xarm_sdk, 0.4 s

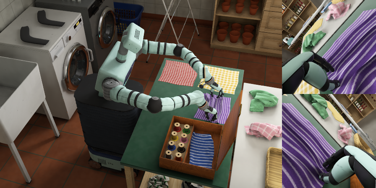R 726 -108 13, 2 0 -100, 100 -1 2, 14, tips 12 19 104, 18 48 107, 3 44 106. L 725 99 13, 1 0 -100, -100 -1 -1, 27, tips 13 -17 105, 17 -51 106, 4 -62 105. Base. Camera 791 -1501 1550, -25 67 -69, 95 30 -5
right.set_servo_cartesian([725.9, -107.9, 13.2, 179.0, -0.3, 89.4])
right.set_gripper_position(150)
right.move_thumb(12.4, 19.2, 104.4)
right.move_index(17.9, 47.8, 106.7)
right.move_middle(3.4, 44.3, 105.5)
left.set_servo_cartesian([725.0, 99.2, 12.8, -179.5, 0.1, -89.5])
left.set_gripper_position(285)
left.move_thumb(12.5, -16.7, 104.7)
left.move_index(17.3, -50.6, 105.8)
left.move_middle(3.5, -62.0, 105.4)
base.move(0.0, 0.0, 0.0)

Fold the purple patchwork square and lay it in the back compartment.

right.set_servo_cartesian([725.7, -107.9, 10.3, 179.3, -0.2, 89.4])
right.set_gripper_position(37)
right.move_thumb(13.4, 27.3, 103.4)
right.move_index(16.9, 40.3, 104.1)
right.move_middle(3.3, 40.1, 104.7)
left.set_servo_cartesian([725.5, 99.2, 9.1, -179.5, 0.2, -89.5])
left.set_gripper_position(106)
left.move_thumb(13.6, -30.2, 101.6)
left.move_index(17.4, -39.9, 102.6)
left.move_middle(3.5, -57.2, 103.5)
base.move(-0.1, 0.0, 0.0)
